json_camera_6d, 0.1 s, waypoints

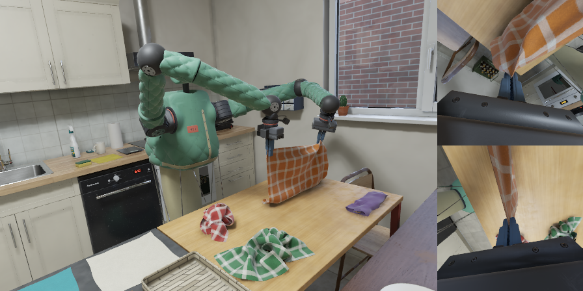R 223 33 1209, 3 96 28, 63 20 -75, 2. L 527 -21 1445, -7 87 49, -96 -19 20, 3. Base. Camera 707, -8 -97 -23
{"right": {"position": [0.223, 0.033, 1.209], "rotation": [0.774, -0.202, 0.601, 0.633, 0.202, -0.747], "gripper": 0.002}, "left": {"position": [0.527, -0.021, 1.445], "rotation": [-0.269, 0.461, -0.845, -0.961, -0.192, 0.201], "gripper": 0.003}, "base": [0.000, 0.000, 0.000]}

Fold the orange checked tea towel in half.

{"right": {"position": [0.245, 0.067, 1.186], "rotation": [0.774, -0.203, 0.600, 0.633, 0.209, -0.746], "gripper": 0.001}, "left": {"position": [0.549, 0.011, 1.432], "rotation": [-0.273, 0.458, -0.846, -0.957, -0.222, 0.189], "gripper": 0.003}, "base": [0.000, 0.000, 0.000]}
